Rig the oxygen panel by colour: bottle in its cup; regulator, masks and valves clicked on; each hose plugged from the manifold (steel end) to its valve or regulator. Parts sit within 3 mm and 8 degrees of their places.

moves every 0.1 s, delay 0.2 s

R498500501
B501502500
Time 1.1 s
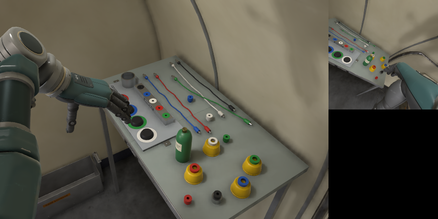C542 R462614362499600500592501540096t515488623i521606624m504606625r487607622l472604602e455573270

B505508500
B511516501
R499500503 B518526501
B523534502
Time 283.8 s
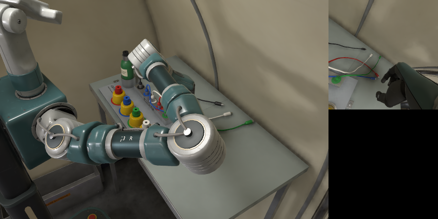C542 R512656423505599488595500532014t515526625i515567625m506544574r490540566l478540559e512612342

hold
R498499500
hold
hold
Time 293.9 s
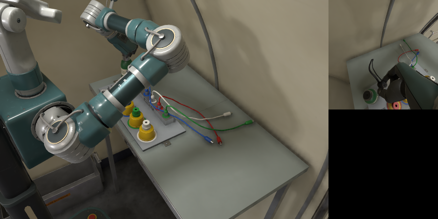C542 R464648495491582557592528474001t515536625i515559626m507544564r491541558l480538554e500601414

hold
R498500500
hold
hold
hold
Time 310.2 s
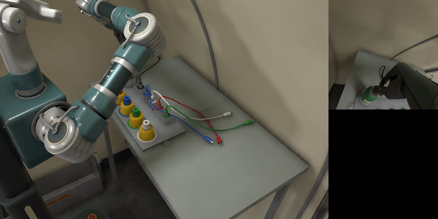C542 R460648507497599512599501517000t516540625i516556626m506544569r490541562l479539556e485600430

hold
hold
hold
R500498498
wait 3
R499499499i502489497l500501500
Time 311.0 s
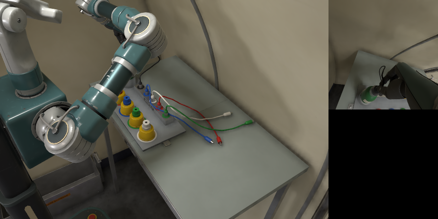C542 R460648507498599512599500517000t516540625i516556626m506544569r490541561l479540556e485599429

R499500499t500504498i501494498m500500501r500500501l500500501
R499499499t499494499i499504499m500500503r500500502l500500502
R499497499t499488499i499510499m500500505l500500503
R499490499t499487499i499512499m500500502r500500502l500500502
R499484498m500500502r500500502l500500502
R499478498t500496500i499504500m500500501
R499476497r500500502e493485494
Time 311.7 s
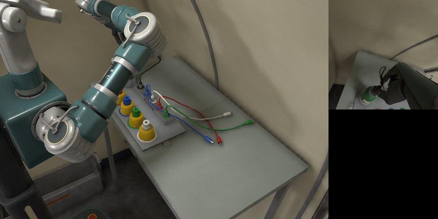C542 R460647506498599512599500517008t515531624i516563625m506544573r490541563l478540558e485599429

R499478498500500499500e491483493
R499483498e492485494
R499491499e496493497
Re499498499
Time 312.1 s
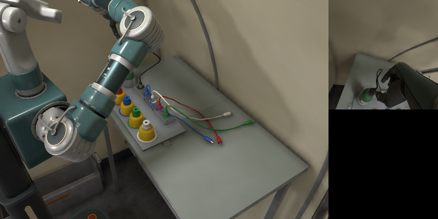C542 R460638506498599512599500517014t515526624i515567625m506544574r490541565l478540559e482593427

hold
hold
hold
hold
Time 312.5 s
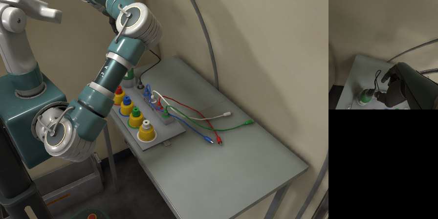C542 R460636506498599512599500517014t515526624i515567625m506544574r490541566l478540559e481591426

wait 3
B495501499
B484504498
R498500499 B469508496
B459511494
B459511494
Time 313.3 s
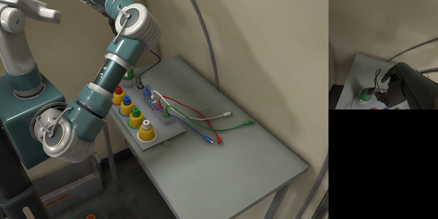C542 R458636504498599512599500516014t515526624i515567625m506544574r490541566l478540559e479591425

B471508496
hold
hold
hold
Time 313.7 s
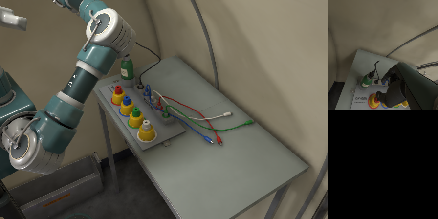C542 R444635495499599513599499515014t515526624i515567625m506544574r490541566l478540559e466591416

hold
R496498497500500500500
hold
hold
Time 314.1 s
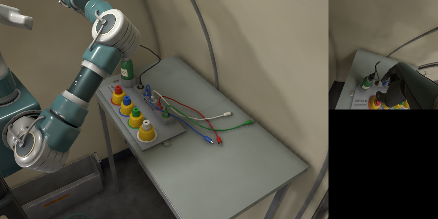C542 R447636497498599512599500515014t515526624i515567625m506544574r490541566l478540559e466592417

hold
hold
hold
R500502487502503499500
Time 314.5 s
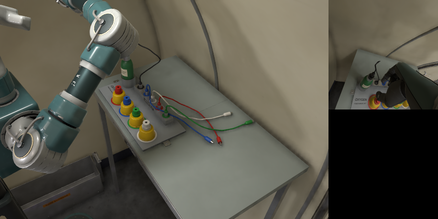C542 R446636497498599512599500515014t515526624i515567625m506544574r490541566l478540559e466591417

R503505474504506498500e508489482
R517509464505510497500e514485472
R531514462506513497500e520490469
R542518466507515497500
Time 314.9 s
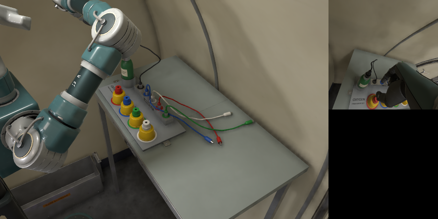C542 R447637491501599515600498510014t515526624i515567625m506544574r490541566l478540559e468590413

R547520471508515496500
R550520476507515496500
R550519477507514496500
R549519478507514496500
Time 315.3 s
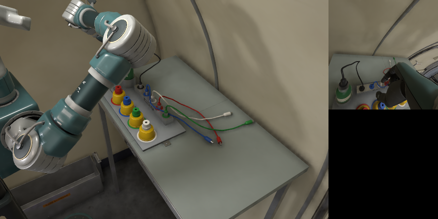C542 R465645477510596525599493489014t515526624i515567625m506544574r490541566l478540559e477588401

R549519478507515495500
R549519478507515495500
R549520478508515496500
R549520478508515496500e516514479
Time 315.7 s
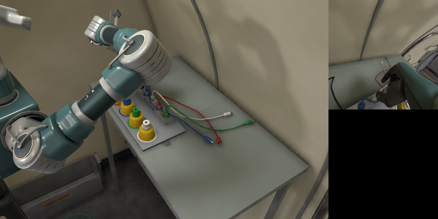C542 R486652468521593531594489468014t515526624i515567625m506544574r490541566l478540559e486593391

R550519479508515496500e514513480
R549519479507515496500
R549519479507515496500
R550520480507515495500
